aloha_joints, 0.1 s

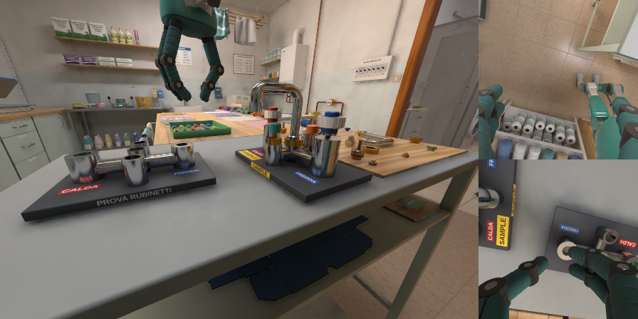R joints 112 71 -74 105 -74 92 146, 482 -194 1021, 2 4 -100, -5 100 4, 24, tips 0 -21 146, 12 20 147, -12 20 146. L joints 100 118 -49 124 -56 106 -51, 301 380 1116, 0 0 -100, 0 -100 0, 126, tips 0 75 145, 12 -74 147, -12 -74 147. Torso joints 433. Base. Head -38 20. Camera 176 -58 1010, 74 -58 -34, -62 -79 0
[1.743, 2.053, -0.857, 2.159, -0.971, 1.841, -0.890, 1.00, 0.000, 0.075, 0.145, 0.012, -0.074, 0.147, -0.012, -0.074, 0.147, 1.955, 1.246, -1.287, 1.826, -1.293, 1.597, 2.554, 0.19, 0.000, -0.021, 0.146, 0.012, 0.020, 0.147, -0.012, 0.020, 0.146, 0.433, 0.000, 0.000, 0.000, -0.665, 0.349]

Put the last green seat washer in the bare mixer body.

[1.743, 2.053, -0.855, 2.160, -0.971, 1.843, -0.889, 1.00, 0.000, 0.075, 0.145, 0.012, -0.074, 0.147, -0.012, -0.074, 0.147, 1.966, 1.411, -1.242, 1.885, -1.228, 1.670, 2.459, 0.18, 0.000, -0.021, 0.146, 0.012, 0.020, 0.147, -0.012, 0.020, 0.146, 0.433, 0.000, 0.000, 0.000, -0.662, 0.348]
